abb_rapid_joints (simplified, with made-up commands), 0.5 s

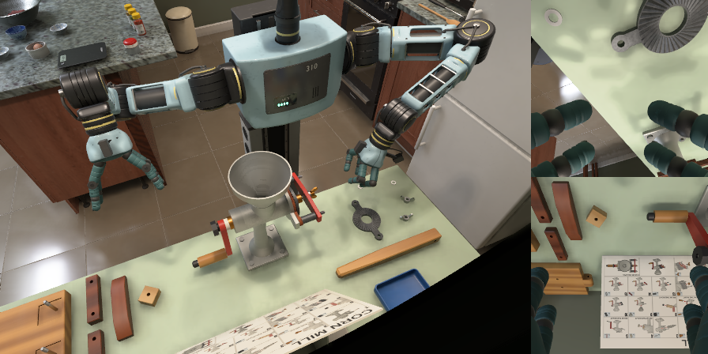R joints 115 122 -72 125 100 -99 -86, 300 -489 292, 50 0 -87, 0 100 0, 112, tips 19 -66 131, 19 66 131, -19 66 131, -19 -66 131. L joints 108 55 -116 134 -82 49 50, 340 68 97, 0 -45 -89, 92 -35 17, 38, tips 19 27 111, 19 -27 112, -19 -27 111, -19 27 111. Torso joints 702. Base. Camera 828 -358 832, -62 21 -76, 38 92 -5
T_ROB_R: MoveAbsJ [115.1,122.1,-72.4,125.1,99.9,-99.4,-85.9], v10, fine, tool0;
T_ROB_R: g_MoveTo 111.7;
T_ROB_R: Set_thumb [18.6,-65.9,131.1];
T_ROB_R: Set_index [18.6,65.8,131.2];
T_ROB_R: Set_middle [-18.6,65.8,131.2];
T_ROB_R: Set_ring [-18.6,-65.8,131.2];
T_ROB_L: MoveAbsJ [107.6,55.2,-115.8,133.9,-82.3,49.2,49.6], v10, fine, tool0;
T_ROB_L: g_MoveTo 37.6;
T_ROB_L: Set_thumb [18.6,27.0,111.3];
T_ROB_L: Set_index [18.6,-26.8,111.5];
T_ROB_L: Set_middle [-18.6,-27.0,111.4];
T_ROB_L: Set_ring [-18.6,27.2,111.5];
Set_torso [702.3];
Set_base [0.0,0.0,0.0];

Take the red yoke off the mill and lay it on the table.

T_ROB_R: Set_thumb [18.6,-65.8,131.2];
T_ROB_R: Set_index [18.6,65.7,131.2];
T_ROB_R: Set_middle [-18.6,65.7,131.2];
T_ROB_R: Set_ring [-18.6,-65.7,131.2];
T_ROB_L: MoveAbsJ [89.4,62.4,-101.9,129.6,-63.7,33.0,-26.9], v150, fine, tool0;
T_ROB_L: g_MoveTo 37.8;
T_ROB_L: Set_thumb [18.6,26.7,110.8];
T_ROB_L: Set_index [18.6,-26.5,111.1];
T_ROB_L: Set_middle [-18.6,-26.7,111.0];
T_ROB_L: Set_ring [-18.6,26.8,111.2];
Set_base [-0.1,0.0,0.0];
